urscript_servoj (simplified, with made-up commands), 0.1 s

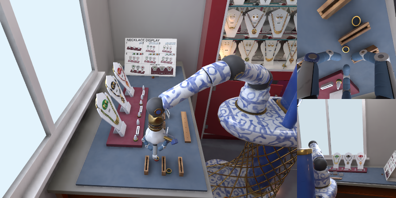R joints -44 59 -27 65 26 62 -13, 574 301 920, 0 0 -100, 87 49 0, 29, tips 0 -22 132, 20 11 132, -19 11 133. Torso joints 585. Base. Camera 563 904 1602, 5 -83 -55, -100 -6 -1
servoj([-0.7709, 1.0228, -0.4715, 1.1298, 0.4517, 1.0885, -0.2184])
rq_move(203)
set_thumb([0.000, -0.022, 0.132])
set_index([0.020, 0.011, 0.132])
set_middle([-0.019, 0.011, 0.133])
set_torso([0.585])
set_base([0.000, 0.000, 0.0000])

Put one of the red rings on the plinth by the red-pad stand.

servoj([-0.7749, 1.0251, -0.4681, 1.1348, 0.4506, 1.0803, -0.2228])
rq_move(202)
set_thumb([0.000, -0.023, 0.132])
set_middle([-0.020, 0.012, 0.133])
set_base([0.000, 0.000, 0.0001])
